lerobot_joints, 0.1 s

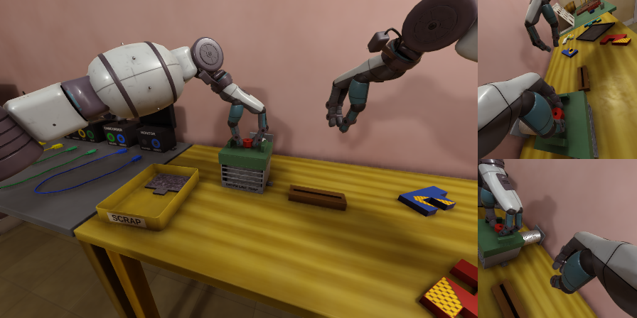R joints 141 55 -79 105 80 -75 37, 789 -215 218, 10 3 -99, 96 27 11, 15, tips 21 40 153, 30 76 154, 6 76 154. L joints 134 34 -79 83 111 -72 -27, 817 31 147, 0 -1 -100, -24 97 0, 25, tips 22 -33 153, 33 -79 155, 5 -79 155. Torso joints 280. Base. Head 5 27. Camera 269 9 356, 89 8 -45, 9 -100 0
{"right_j1.pos": 141.1, "right_j2.pos": 55.4, "right_j3.pos": -79.1, "right_j4.pos": 105.4, "right_j5.pos": 79.6, "right_j6.pos": -74.8, "right_j7.pos": 36.8, "right_grip.pos": 13, "right_thumb_x.pos": 21.4, "right_thumb_y.pos": 40.1, "right_thumb_z.pos": 153.2, "right_index_x.pos": 30.2, "right_index_y.pos": 75.5, "right_index_z.pos": 154.2, "right_middle_x.pos": 6.3, "right_middle_y.pos": 76.0, "right_middle_z.pos": 154.1, "left_j1.pos": 133.7, "left_j2.pos": 34.1, "left_j3.pos": -79.0, "left_j4.pos": 82.7, "left_j5.pos": 111.0, "left_j6.pos": -72.4, "left_j7.pos": -26.5, "left_grip.pos": 21, "left_thumb_x.pos": 22.1, "left_thumb_y.pos": -33.2, "left_thumb_z.pos": 152.7, "left_index_x.pos": 32.8, "left_index_y.pos": -78.5, "left_index_z.pos": 154.9, "left_middle_x.pos": 5.3, "left_middle_y.pos": -79.2, "left_middle_z.pos": 154.8, "t1.pos": 280.0, "forward.pos": 0.0, "left.pos": 0.0, "turn_left.pos": 0.0, "pan.pos": 5.4, "tilt.pos": 26.5}

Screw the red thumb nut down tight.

{"right_j1.pos": 141.1, "right_j2.pos": 55.4, "right_j3.pos": -79.1, "right_j4.pos": 105.4, "right_j5.pos": 79.6, "right_j6.pos": -74.8, "right_j7.pos": 36.8, "right_grip.pos": 13, "right_thumb_x.pos": 21.7, "right_thumb_y.pos": 39.8, "right_thumb_z.pos": 153.2, "right_index_x.pos": 30.2, "right_index_y.pos": 75.9, "right_index_z.pos": 154.2, "right_middle_x.pos": 6.4, "right_middle_y.pos": 75.8, "right_middle_z.pos": 154.1, "left_j1.pos": 134.1, "left_j2.pos": 34.7, "left_j3.pos": -79.5, "left_j4.pos": 84.0, "left_j5.pos": 109.5, "left_j6.pos": -71.1, "left_j7.pos": -23.0, "left_grip.pos": 33, "left_thumb_x.pos": 21.6, "left_thumb_y.pos": -26.6, "left_thumb_z.pos": 153.2, "left_index_x.pos": 31.2, "left_index_y.pos": -88.1, "left_index_z.pos": 154.3, "left_middle_x.pos": 5.8, "left_middle_y.pos": -88.4, "left_middle_z.pos": 154.2, "t1.pos": 280.0, "forward.pos": -0.1, "left.pos": 0.0, "turn_left.pos": 0.0, "pan.pos": 5.4, "tilt.pos": 26.5}
